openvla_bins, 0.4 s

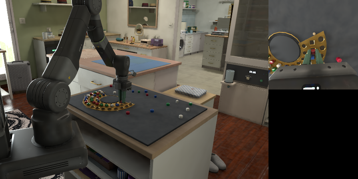R -71 62 1298, -2 94 33, 72 24 -65, 14. Base. Camera 533, 2 -94 -33

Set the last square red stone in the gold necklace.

127 138 132 128 128 128 1 128 128 128
